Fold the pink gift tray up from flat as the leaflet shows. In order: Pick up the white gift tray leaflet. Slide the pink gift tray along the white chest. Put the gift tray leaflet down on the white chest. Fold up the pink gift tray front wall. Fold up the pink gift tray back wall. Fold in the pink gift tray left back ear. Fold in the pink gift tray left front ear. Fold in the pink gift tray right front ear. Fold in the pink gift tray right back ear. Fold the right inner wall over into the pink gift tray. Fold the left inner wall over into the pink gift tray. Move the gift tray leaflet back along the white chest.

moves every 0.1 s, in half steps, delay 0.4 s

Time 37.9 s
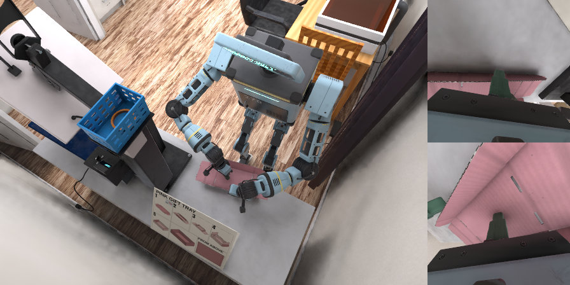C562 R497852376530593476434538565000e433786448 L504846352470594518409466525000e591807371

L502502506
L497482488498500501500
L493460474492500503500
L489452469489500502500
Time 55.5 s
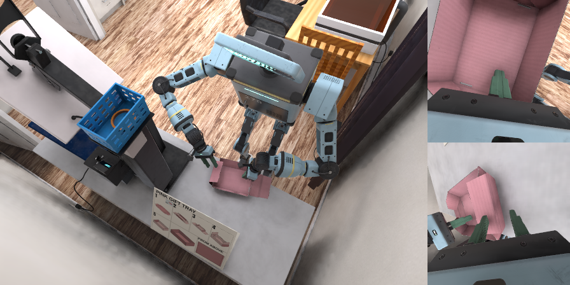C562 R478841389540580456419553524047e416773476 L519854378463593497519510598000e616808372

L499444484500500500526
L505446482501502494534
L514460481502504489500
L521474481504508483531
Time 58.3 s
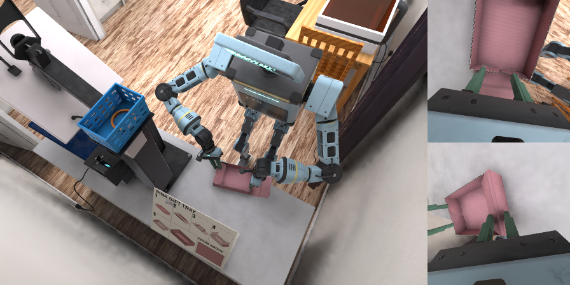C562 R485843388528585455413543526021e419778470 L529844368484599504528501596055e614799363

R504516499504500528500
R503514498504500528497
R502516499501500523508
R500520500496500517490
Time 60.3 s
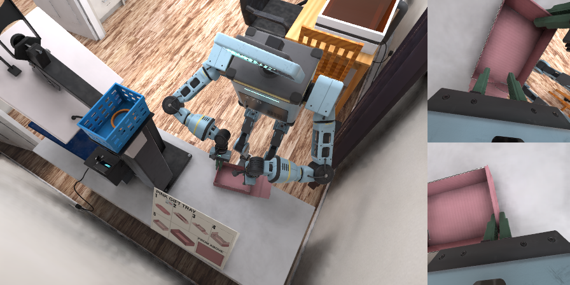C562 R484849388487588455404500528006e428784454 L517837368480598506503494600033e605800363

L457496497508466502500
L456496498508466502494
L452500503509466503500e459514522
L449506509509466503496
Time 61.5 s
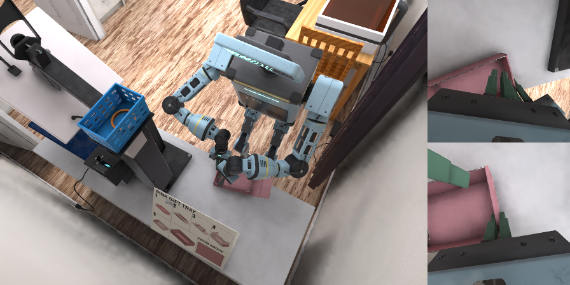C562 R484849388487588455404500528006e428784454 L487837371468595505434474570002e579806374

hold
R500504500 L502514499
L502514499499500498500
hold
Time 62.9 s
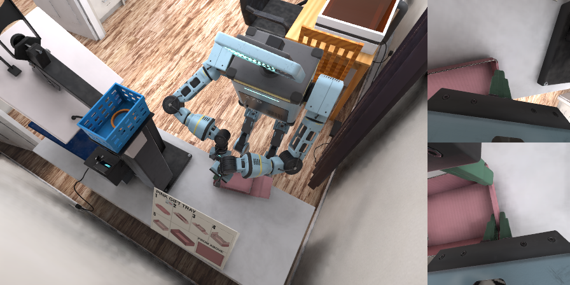C562 R484849388487588455404500528007e428784455 L479842373465594504425469558000e573807379

hold
hold
hold
hold
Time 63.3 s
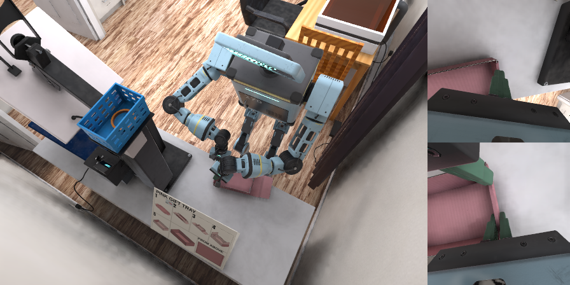C562 R484849388487588455404500528007e428784454 L479842373465594505425469559000e573807379

hold
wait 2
R500502500 L505502497
R498500504500502500500 L517478496497500495500
R476500522500510500500e486492519 L547466498491504494500
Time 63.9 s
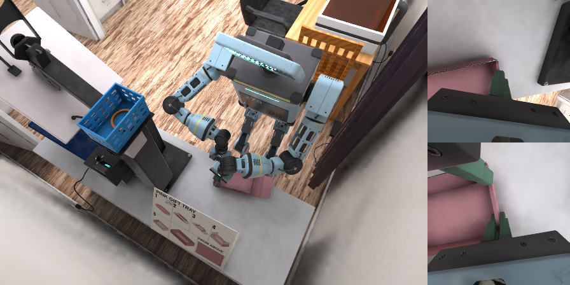C562 R484849388486588455404500528007e428784454 L480842373465594505425469559000e573807379

R455500544500518500500e475488542 L580472505485506491500e556500473
R445500555500522500500e472490556 L598484508482508488500e570492461
R444500558502522499500e473490558 L599488505481506486500e574478452
R445502555503522501500e476490559 L597500499482496488500e578474454
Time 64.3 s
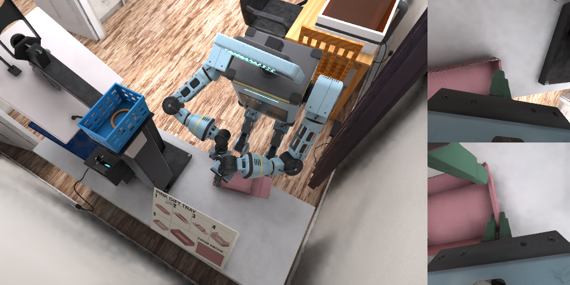C562 R483849389486588455405500530006e428785454 L482839372467594503425472559000e574807378

R448502553501520502516e481490555 L598514493485486491500e581480467
R469500532500514500500 L599524491487478494500e582484475
R490490511 L595528488487478494500e582484483
R500454500 L588534478490484495500e578488492
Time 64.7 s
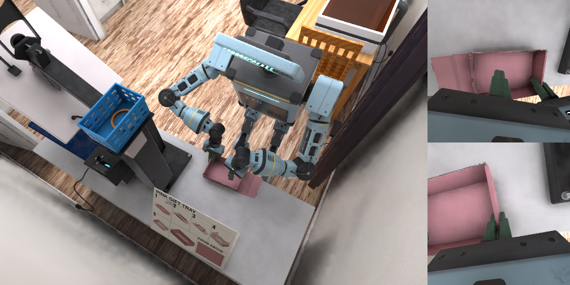C562 R472849401479588458411500545006e423782465 L502835373475596491425486565000e588805370

R501420497502498499496 L577544469492492495500
R503442498505488492500 L566560469496496493500
R508478495507478481496 L549562473496498493500
R508498495508474476500 L528550484497500495500
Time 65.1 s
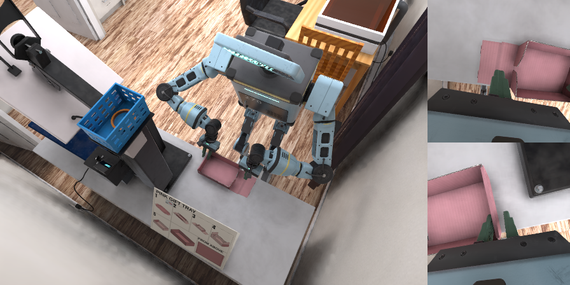C562 R466847407476588460415500552022e420780473 L523840370481595477416496554000e605801364

R508500495508472476496 L508530495
R509500496508472476500 L500518500
R509498496508472476500e492472513 L498514501
R509498496508472476500 L501514502
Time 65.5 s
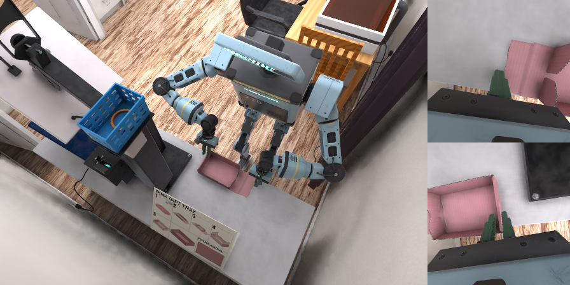C562 R467837406485591461411505544015e416773476 L535851364485595473414501551000e619801366

R513502494509476477490 L501514502502500499500
R526520485505486485500
R540540474501494494500
R538562478
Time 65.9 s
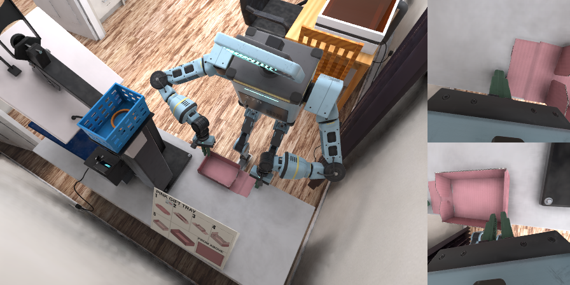C562 R470836405513593466405521523011e414767480 L536854363485595472414502551000e621801366

R523568485
R508554495
R502532499e506510494
R500520500
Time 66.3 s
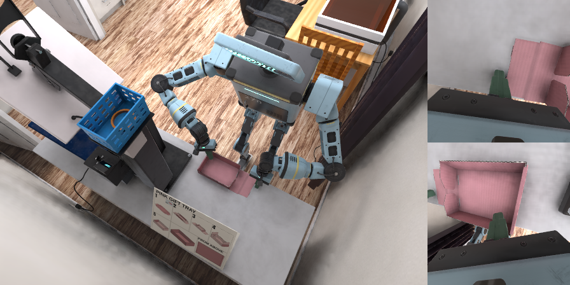C562 R476842401524593471406529515000e415769476 L536854363485595472414502551000e621801366

R499516498
R498514501
hold
hold
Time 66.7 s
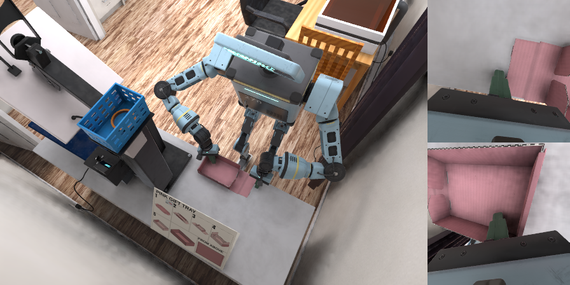C562 R478852400524593471406529515000e418776472 L536854363485595472414502551000e621801366

R500514500 L498510508502498499500
R502516499 L496506517502494499500
L490506521
L486504519
L485502514502502499500
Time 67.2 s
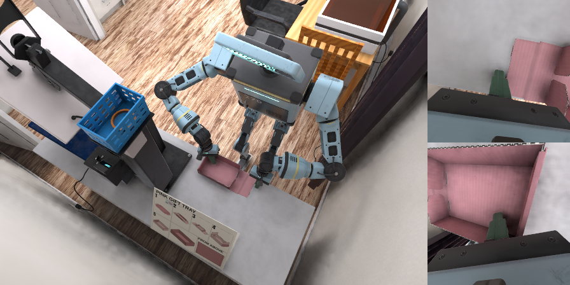C562 R478852400524592470406529515000e418776472 L536854363485595472414502551000e621801367

L490498507499500496500
L488488508499500491500e472494490
L487478509495502489500e461486480
L483470511494502487500e453480476
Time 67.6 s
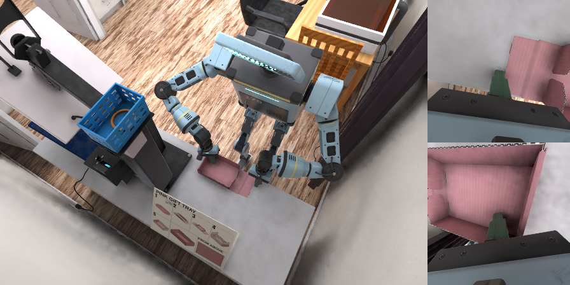C562 R478852400524593471405529515000e418776472 L535854365487595471413503549000e618803367

L478466514495502489500e447476473
L472462516498502494500e449470473
L474470515e466470477
L498496501509502513500e526470481
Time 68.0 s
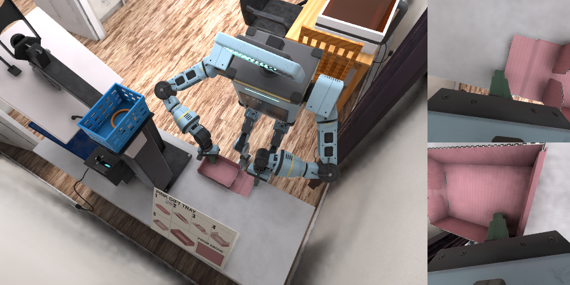C562 R478852400524593471405529515000e418776472 L535852366494594468413511548000e613801365

L528526484515500526500
L531548482518500531500
L517552489517500530500
L507534496510500520500
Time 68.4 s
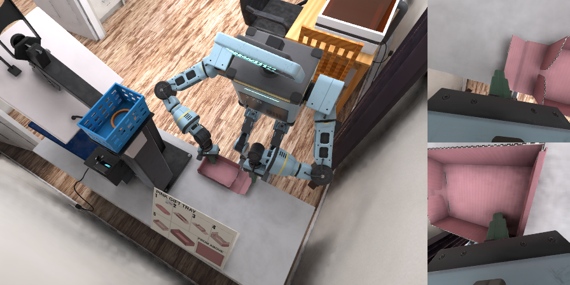C562 R478852400524593471405529515000e418776472 L531844368500593465414518548000e603795360

hold
hold
hold
L487502506
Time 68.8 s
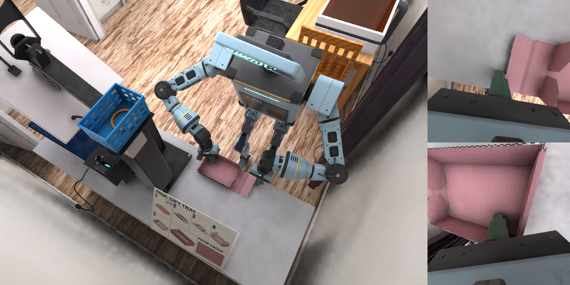C562 R478852400524593471405529515000e418776472 L536853365481595476413495549000e621794361

L478502510501500502500
L480498510509500513500
L484490508516500528500e537490502
R502516499 L482484509519500533500
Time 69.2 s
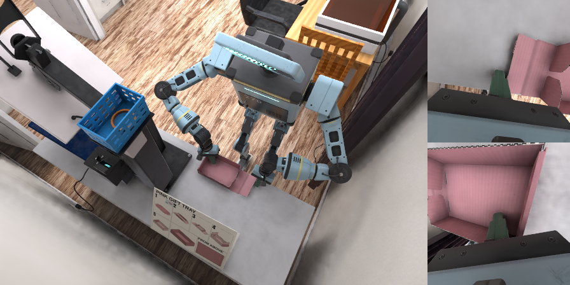C562 R478852400524593471405529515000e418776472 L537854365478595477413492549000e624794361

L479478511519500533500
L473480513518500536500
L469486515517500534514
L471494514514500525510
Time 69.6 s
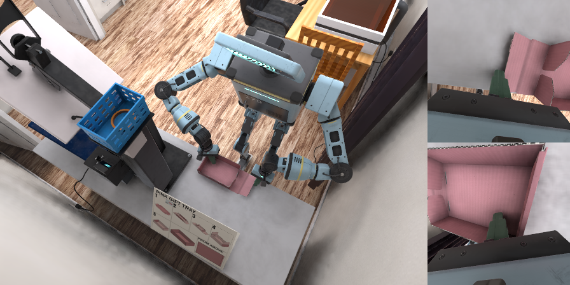C562 R478852400524593471405529515000e418776472 L534853366469593482414481548000e626794362

L473502513510500515523
L474502512505500508500
L474492512502502503531
L478482510
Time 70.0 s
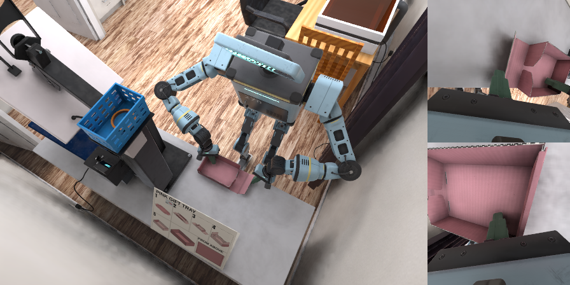C562 R478852400524593471405529515000e418776472 L529849369447585494422455544005e634793364

L476474511
L469474515e470504491
L463480520e461508492
L461488521e457514497
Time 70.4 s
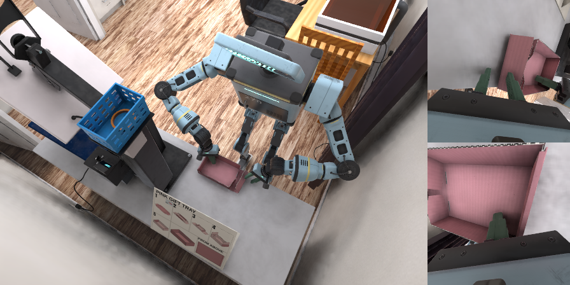C562 R478852400524593471405529515000e418776472 L524849372441581498426447542042e633795365

L463496520501500502486e462516501
L462500518504500507500
L463502517508500512500
L478504510
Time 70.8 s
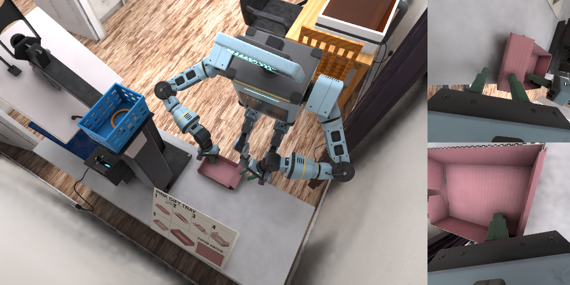C562 R478852400524593471405529515000e418776472 L518843376441581498426447542046e626796364

L492502503501500504500
hold
hold
hold
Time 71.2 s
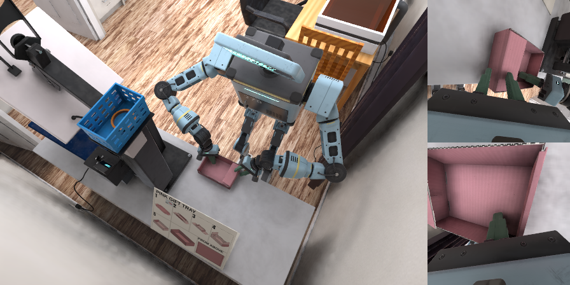C562 R478852400524593471405529515000e418776472 L510843380438578501429443540032e620800365

hold
R505494490 L497512502492498488494
R509472480 L495518503484496479490
R513460468 L497516502479496475500
R518462465 L500514500478496474500
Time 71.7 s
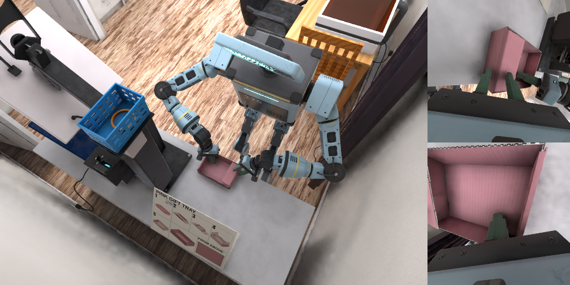C562 R478852400524593471405529515000e418776472 L509843381436577501430441540032e620800365

R522470457503498501500 L500514500480498473500e442498495
R524478453504498499500 L500512500481498471500e441496493
R525482450506498498500e519490445 L500512500481498474500e442498499
R526482452e522490445 L501514502482500476500
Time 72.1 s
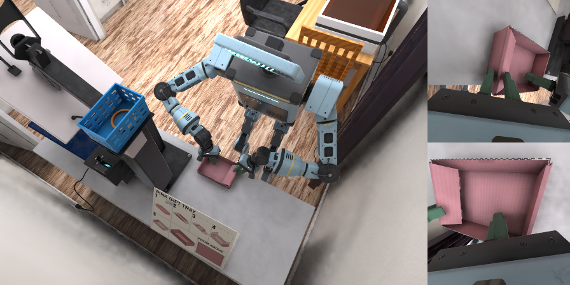C562 R480847396524593471406529515000e418775468 L508845381445583492423454544022e613802366

R525480450503498498500 L501512502482500476500
R526484452503498498500 L501514502482498476497e444490498
R526482452504498499500 L501516502484500482505e450480489
R529484453504498499500 L503516501485500488490e464478488
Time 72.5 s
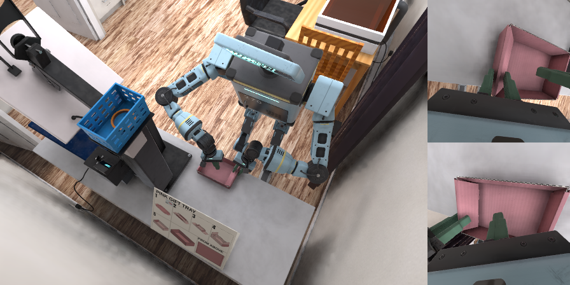C562 R484842388524593473405529515000e422773457 L508847381461590479416474548022e601802365

R538490459 L506512501489500498500e483482489
R546498468 L510510501494500502493e499488491
R546510475 L510510501498500501500e502490492
R536522482 Le497490492
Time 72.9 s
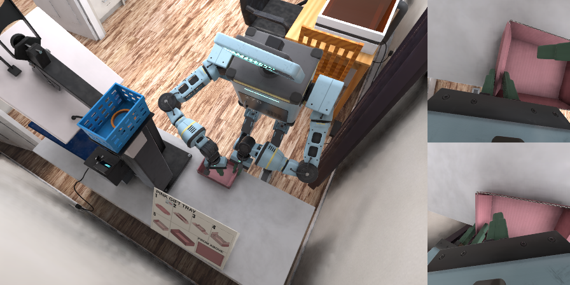C562 R490838376526594477406530514000e427772446 L509850381477591465413498549018e589800365

R520526490
R505522497 L503508501499500498500
L503508501500500500497
R500512500 L503506501502500499500
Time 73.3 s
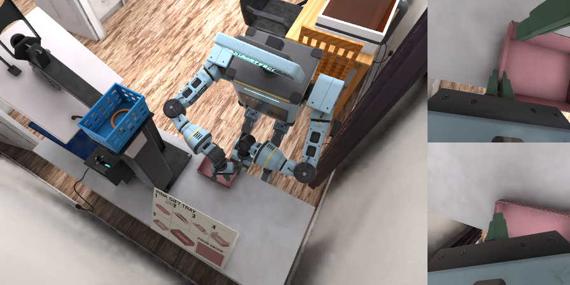C562 R499837368526594479406530514000e434773437 L509850381477588459413500549007e587796362

hold
L503506501502500499507
hold
R500516500 L503508501
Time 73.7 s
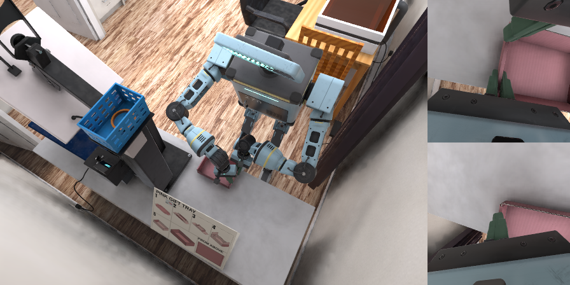C562 R502840367527594478406530514000e437775435 L509850381477588458413501549006e587795362

R498520501
R498526501
R498530501
R498532501
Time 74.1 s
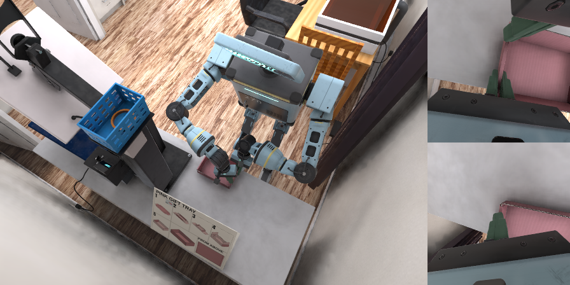C562 R502840367527594478406530514000e437775435 L510850381477588459413500549006e587795362

hold
hold
hold
hold
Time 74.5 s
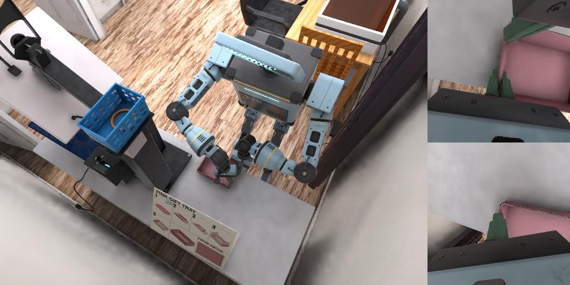C562 R502840367527594478406531514000e437775436 L510850381477588459413500549006e587795362

hold
hold
hold
hold
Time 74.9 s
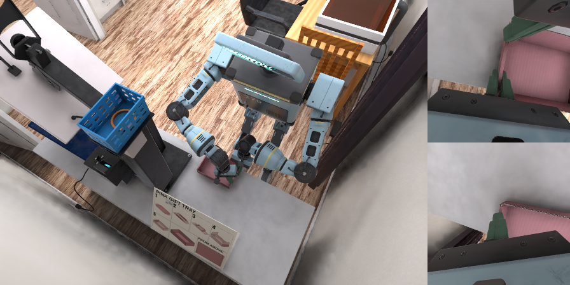C562 R502840367528594478406531513000e437775436 L510850381477588459413500549006e587795362

hold
R491498504
R485468503501502502514
R484450475497516502508 L503506501
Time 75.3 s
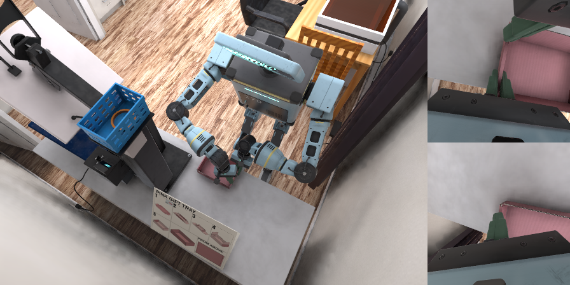C562 R502840367528594478406531513000e437775436 L510850381477588459413500549006e587795362

R483454452494530502509 L506504494
R482464443494536502500e511478481 L517490460502502499500
R480464439494538502505 L530476425502504499500
R479462442494536502500 L542476411500504500500
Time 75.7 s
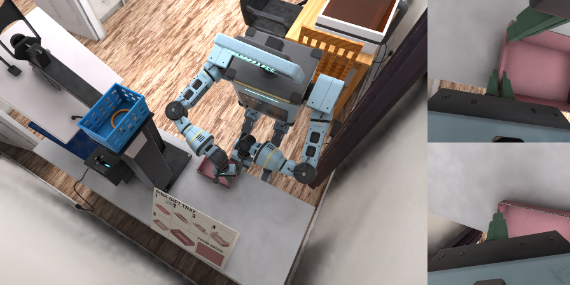C562 R500838367527594478406530514002e435774436 L510850381477588459413500549006e587795362

R477466446494536502505 L553488413
R475462450494538502500 L558496412e585462476
R474462453494538502506 L559500414e582462483
R472462454494536502500 L561502415e580466491
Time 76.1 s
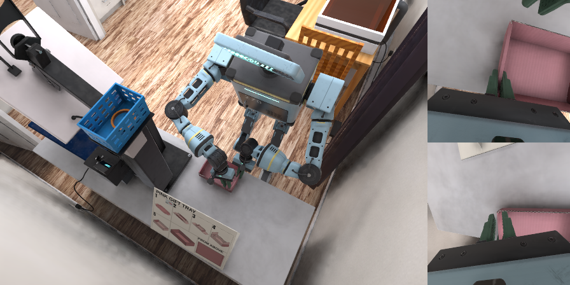C562 R496828356519593468412530536016e437769432 L513848373477588459414501551006e593791358

R473462455494536502505 L561502415e576468496
R472462461494538502500 L561500415e571468499
R470462465494538502505 L561500415e564468504
R468462466494536502500 L555500412e553470504
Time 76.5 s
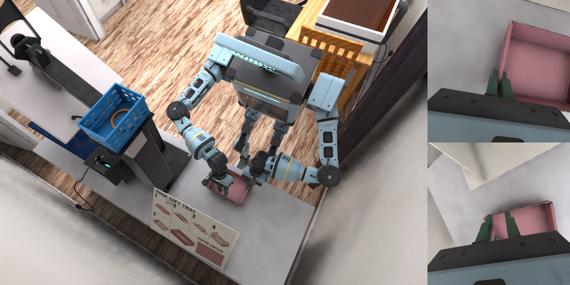C562 R491820345508592461425532558027e440765428 L525846353477588459414501551006e610783353

R469460467494536502506 L551502410e543474503
R470460472494538502500 L549504406e533478503
R470458476493536500505 L545500404e524480504
R469458477494536502500 L545502404e516482502
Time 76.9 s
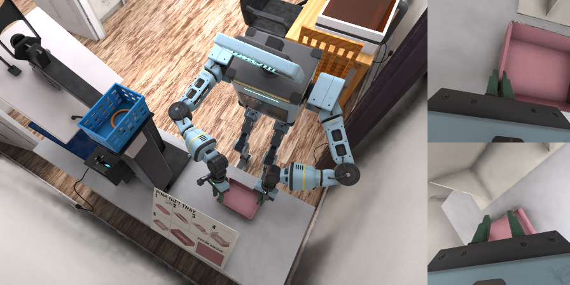C562 R484811336496590456444534575037e444761424 L539846334477588459414501551006e625776352

R469462482494538502506 L546506406
R470462484494538502500 L547510407
R471460485494536502505 L547512407
R472460490494536502500 L547514407
